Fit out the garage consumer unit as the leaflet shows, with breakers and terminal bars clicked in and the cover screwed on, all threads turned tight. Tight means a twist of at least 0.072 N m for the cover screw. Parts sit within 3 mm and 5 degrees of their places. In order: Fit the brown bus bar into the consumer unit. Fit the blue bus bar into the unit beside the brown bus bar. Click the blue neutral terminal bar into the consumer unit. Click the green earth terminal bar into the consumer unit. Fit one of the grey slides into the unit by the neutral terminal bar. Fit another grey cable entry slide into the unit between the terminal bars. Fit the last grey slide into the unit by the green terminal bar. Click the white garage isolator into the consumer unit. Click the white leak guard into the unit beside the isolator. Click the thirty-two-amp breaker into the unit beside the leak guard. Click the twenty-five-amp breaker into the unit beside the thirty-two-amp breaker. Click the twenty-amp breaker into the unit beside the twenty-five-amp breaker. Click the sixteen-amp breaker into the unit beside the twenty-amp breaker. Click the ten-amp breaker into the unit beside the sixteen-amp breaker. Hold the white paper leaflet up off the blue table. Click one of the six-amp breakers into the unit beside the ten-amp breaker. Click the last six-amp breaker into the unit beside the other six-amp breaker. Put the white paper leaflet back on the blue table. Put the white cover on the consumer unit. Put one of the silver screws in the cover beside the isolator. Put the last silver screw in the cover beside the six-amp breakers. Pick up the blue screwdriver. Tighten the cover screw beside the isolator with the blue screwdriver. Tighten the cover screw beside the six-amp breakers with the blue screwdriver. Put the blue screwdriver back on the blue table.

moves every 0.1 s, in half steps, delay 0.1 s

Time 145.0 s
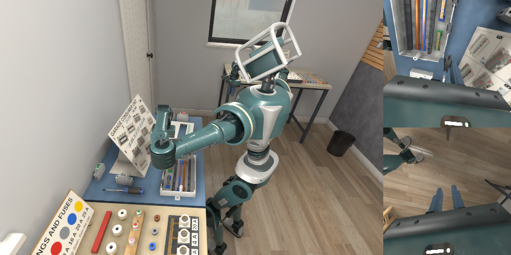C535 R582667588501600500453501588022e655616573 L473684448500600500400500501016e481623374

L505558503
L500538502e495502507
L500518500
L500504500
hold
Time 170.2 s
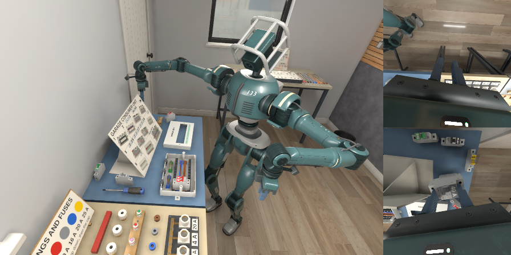C535 R432662549499600501474499597044e492617595 L577666367500600500482500402022e650619380

R616488462502476498500
R613498458502476498500
R610502453500476498500
R609502445500474498500
R606502439500472498500
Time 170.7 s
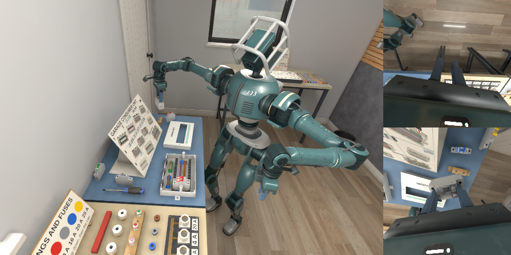C535 R463660537499600501454498589044e499618601 L577666367500600500482500402022e650619380

R601504432500470498500
R598502424500470498500
R589502418500470498500
R581502411500470498500e433474421
R574502400499470496500e425460396
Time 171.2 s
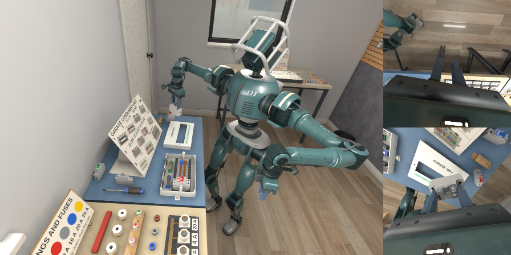C535 R491660515499600501429498570044e487615589 L577666368500600500482500402022e650619380

R563500395500470498500
R554502389500468498500
R543502384498470498500
R534500381498470498500
R526500379500470498500
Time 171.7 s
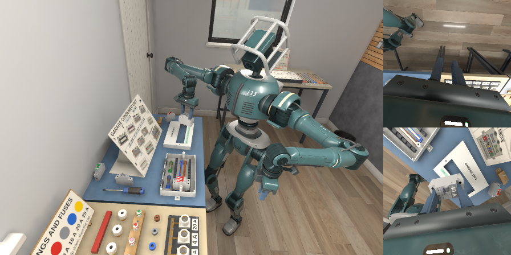C535 R503660489499600501413498550044e472607553 L577666367500600500482500402022e650619380

R517500376500472498500
R509502375498474498500e506492380
R500502379498474498500
R491502378500474498500
R487504379500476498500
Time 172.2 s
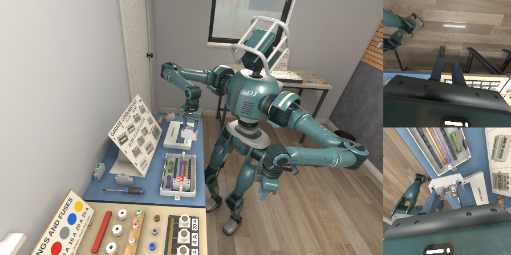C535 R505661452500600501403499524044e474606520 L577666367500600500482500402022e650619380

R483510379498476498500
R478526384498478500500
R475546392498480500500
R479572414498484498500
R483594440498490500500
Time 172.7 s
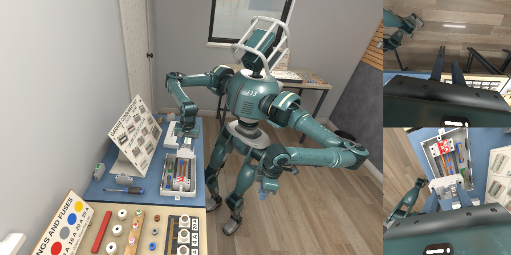C535 R500671423500600501400500505044e484613497 L577666367500600500482500402022e650619380

R489596469
R496588488
R500566498
R500544500
R500520500
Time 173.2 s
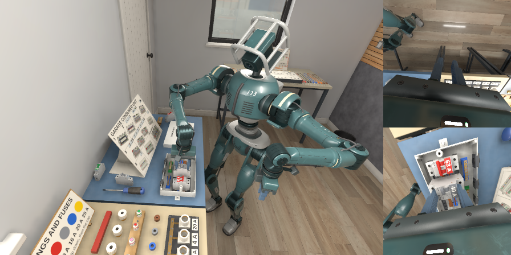C535 R499690419499600500400499503044e487624493 L577666367500600500482500402022e650619380

hold
hold
hold
R499508492
R500518486
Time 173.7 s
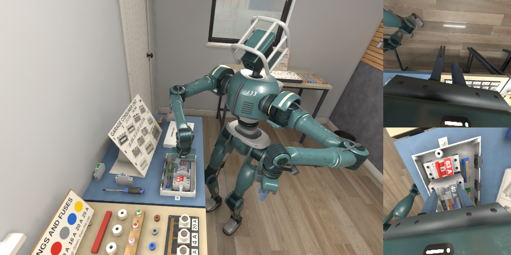C535 R498693418499600500400499503044e488625492 L577666367500600500482500402022e650619380

R502518488
R499512496
R500512500
R500514500
R502510500
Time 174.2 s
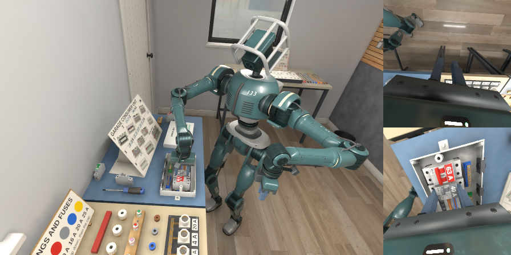C535 R499697417499600500400499503044e490627490 L577666367500600500482500402022e650619380

hold
hold
R500512500
R500524500
R500532500
R498536500
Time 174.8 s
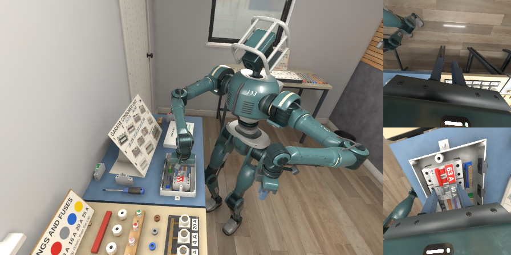C535 R499698417499600500400499503044e490628490 L577666368500600500482500402022e650619380

R500536500
hold
hold
R500520500
R500506500
R500500500
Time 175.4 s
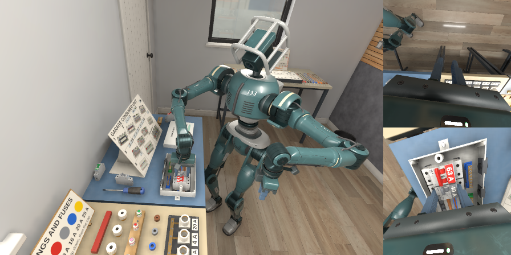C535 R499698417499600500400499503044e490628490 L577666367500600500482500402022e650619380

R500496500
hold
hold
R500496500502500500510
hold
hold
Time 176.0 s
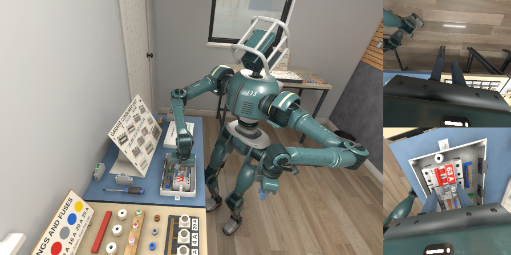C535 R499698417499600500400499503054e490628490 L577666367500600500482500402022e650619380

hold
R500492500
R500478500
R500456500500500500509
R500434502
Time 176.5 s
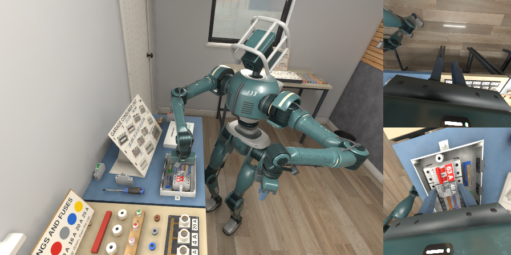C535 R499692417499600501400499503063e489625491 L577666367500600500482500402022e650619380

R499412504
R497394509500502500500
R492384513498504500500
R487386518498506500500
R480390529498510500500
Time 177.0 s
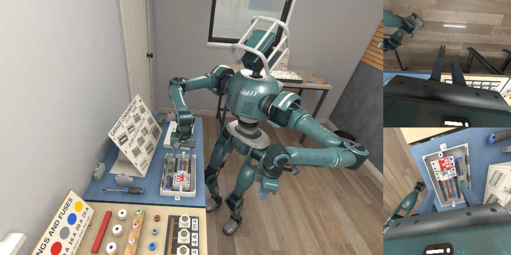C535 R496660421499600499400499506063e486610495 L577666367500600500482500402022e650619380

R474394540498514498500
R462402552498518500500
R451418566496522501500
R445442579494526501500
R437462589494530501500e467482598
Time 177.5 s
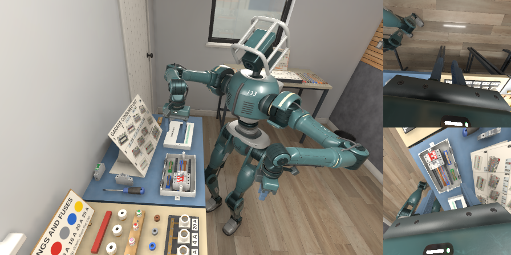C535 R484638438498600495404500527063e478599512 L577666367500600500482500402022e650619380

R433480593494530501500
R430492596494532503500
R430500596494532503500
R432500595494532503500
R430498596495532505500
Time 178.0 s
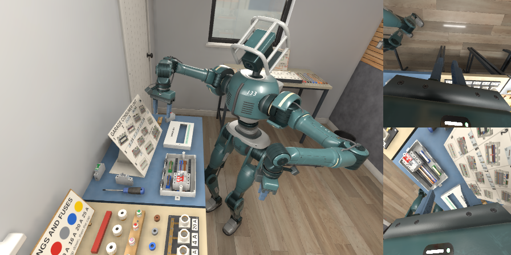C535 R466637462494599490415500552063e472600541 L577666367500600500482500402022e650619380

R430498596495532505500
R431500593497532505500
R430500596497532505500e514512581
R430500598495532505500e520508578
R430500598495532507500
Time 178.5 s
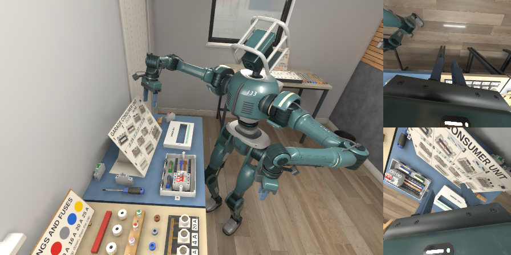C535 R447636489486598488435500576063e475604564 L577666367500600500482500402022e650619380

R430498598497532507500
R430498596497532507500
R428500598497534507500
R430500598497534507500
R430500596499532506500
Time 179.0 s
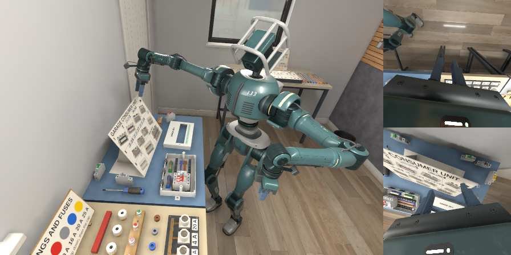C535 R427636516477597490462500592063e481608579 L577666367500600500482500402022e650619380

R430504598499532506500
R432514595497532507500
R433530593499530508500
R440552582499526508500
R446576573499524506500e511514519
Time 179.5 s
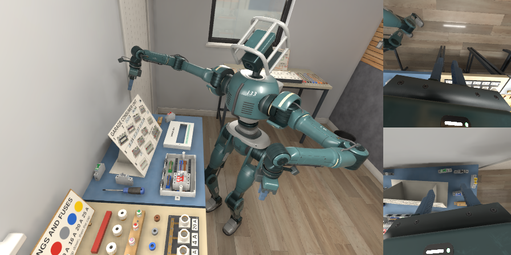C535 R407645544468595497492500600063e484612585 L577666367500600500482500402022e650619380

R456592559501520504500e508512513
R468602543501516504500
R476612530501510504500
R483616521500508502500
R488608512
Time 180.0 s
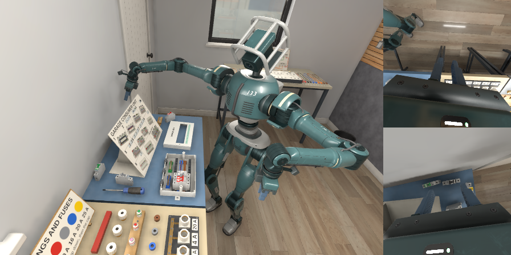C535 R399675554466594502504499600063e485617587 L577666368500600500482500402022e650619380

R493594507500502502500
R498574502
R498552500
R500530500
R500512500
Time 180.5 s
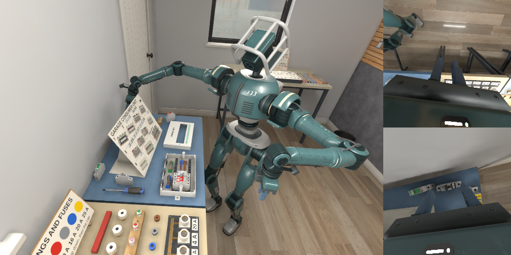C535 R399690555465594502504499600063e484621585 L577666367500600500482500402022e650619380

hold
hold
R500518500
R498538502
R498546502
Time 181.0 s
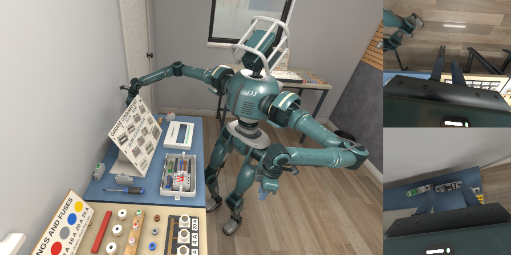C535 R398696555465594502504499600063e483622584 L577666367500600500482500402022e650619380

R500540500498500498500
R500528500
R500516500
hold
hold
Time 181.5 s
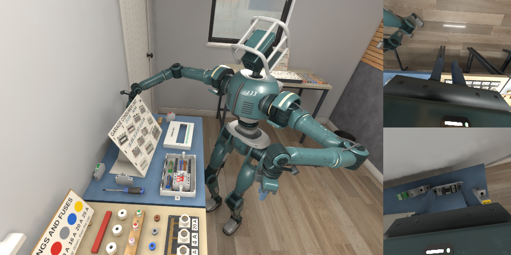C535 R398701555466594501504500600063e482624582 L577666367500600500482500402022e650619380

R500500500500500500460
R500500500500500500460
R500500500500500500460
R500500500500500500460
R500500500500500500490
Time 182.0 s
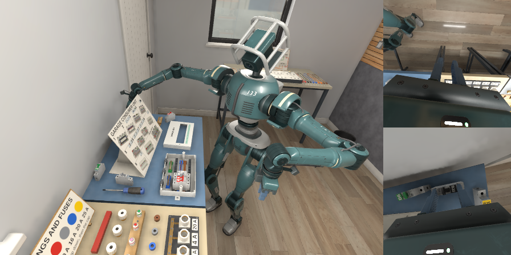C535 R398701555466594501504500600044e482624582 L577666367500600500482500402022e650619380

R500500500500500500490
R500500500500500500490
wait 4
R500484500
R500466500
R502442500
R504420497
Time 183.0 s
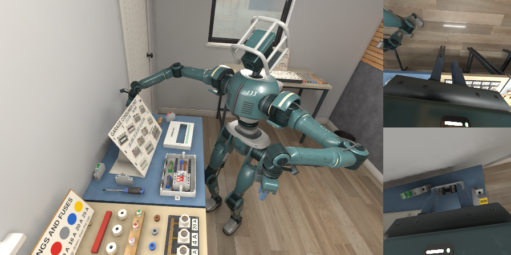C535 R399692555466594501504500600044e484622584 L577666367500600500482500402022e650619380

R503400495500498500500
R505388493
R509384491500496500500e507474509 Le500500498
R512384486500494500500
R517386479500492500500
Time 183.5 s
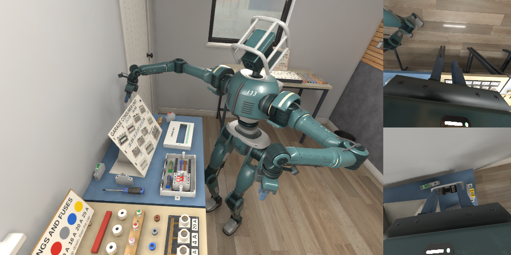C535 R401661552466594500501500600044e486616588 L577666367500600500482500402022e650619380

R520388473500490500500
R527394464500488500500
R533400454500484500500
R544412443500480500500
R554426429500476500500e494476487
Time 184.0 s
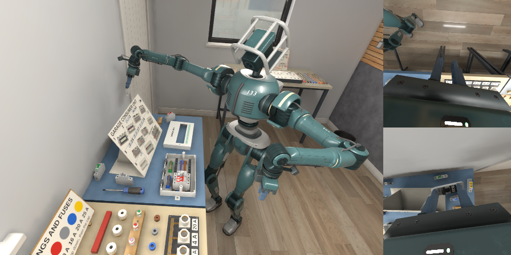C535 R409635541466594495487501599044e484611585 L577666367500600500482500402022e650619380

R560450418500472500500
R567470411500468500500
R571488406500466500500
R571498406500466500500
R572502404500466500500
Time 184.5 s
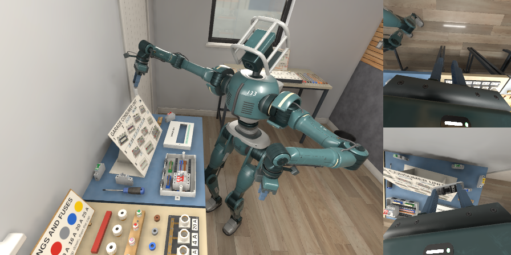C535 R428627517469594486459500591044e483608582 L577666367500600500482500402022e650620380

R572500404500466500500e488484476
R572500404500466500500
R571500406500468500500
R572502404500466498500
R572500404500466500500
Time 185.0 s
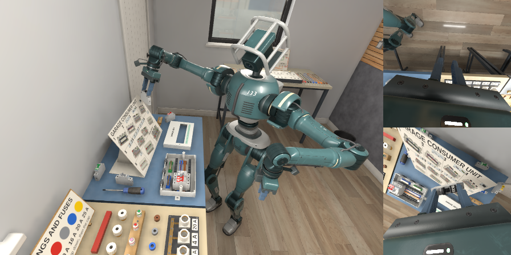C535 R448628490475594477432500573044e478604571 L577666367500600500482500402022e650620380

R573498406500466500500
R573500408500468500500e484480438
R575500406500466500500e487476431 Le502492500
R575498406500466500500
R573500406500466500500
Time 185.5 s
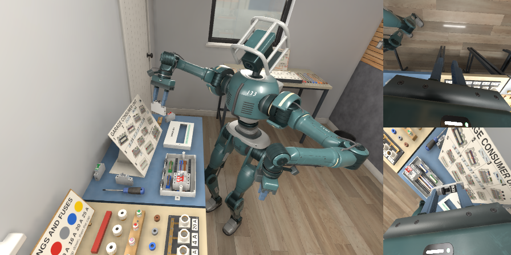C535 R469628464483594471412499548044e474598552 L577666367500600500482500402022e650619380

R573504406498468500500
R571514408498468500500
R569528410500468500500
R563552420500472500500
R554572431500476500500
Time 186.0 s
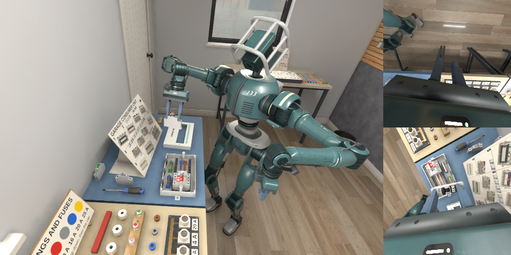C535 R490637438493594467402499517044e474599529 L577666367500600500482500402022e650619380

R542590445498480498500e501534453
R532602457498484498500
R523610468500488500500
R518612475500490500500
R513614482
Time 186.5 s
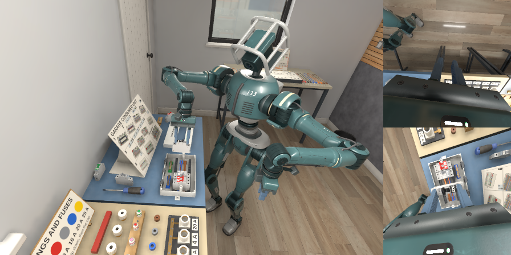C535 R497663428498594466400500505044e474611518 L577666367500600500482500402022e650619380

R508614489500496500500
R503600493
R501582496
R502560498
R500540500
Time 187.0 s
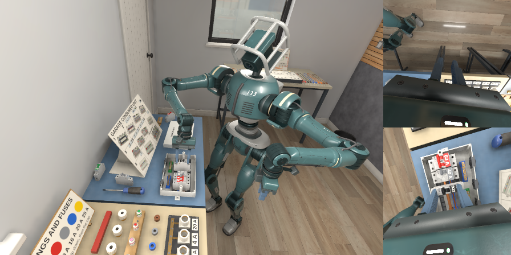C535 R499688426499594466400500503044e475624515 L577666367500600500482500402022e650619380

R498520502
hold
hold
R500498500
R500500498
R501508492
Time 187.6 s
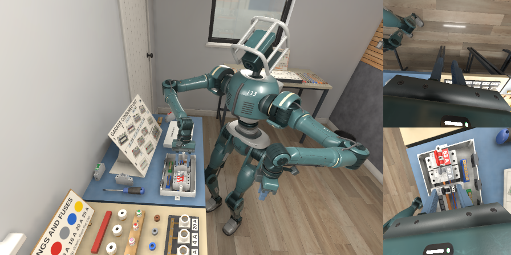C535 R499691426499594466400500503044e475626515 L577666367500600500482500402022e650619380

R502516488
R502516490
R501512496
R500512500
R500516500
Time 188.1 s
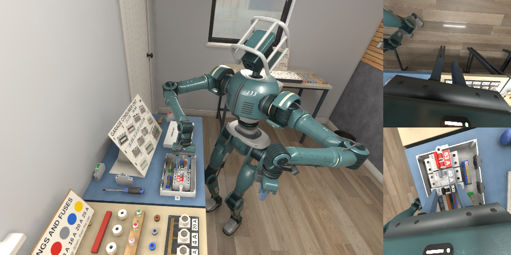C535 R499696425499594466400500503044e476628513 L577666367500600500482500402022e650619380

hold
R498504500500500500500
hold
hold
hold
hold
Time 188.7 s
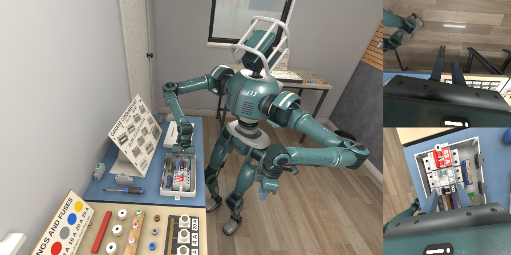C535 R499697425499594466400500503044e476629513 L577666367500600500482500402022e650619380

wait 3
R498512500e500498500
R498524500
R498530500
R498534500
R498534500
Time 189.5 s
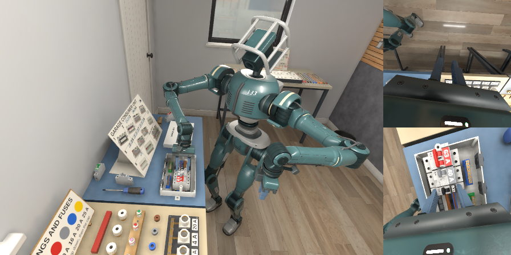C535 R499697425500594465400501502044e476629513 L577666368500600500482500402022e650618380

R498534500
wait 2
R498518500
R498504500
R498498498
R498494498
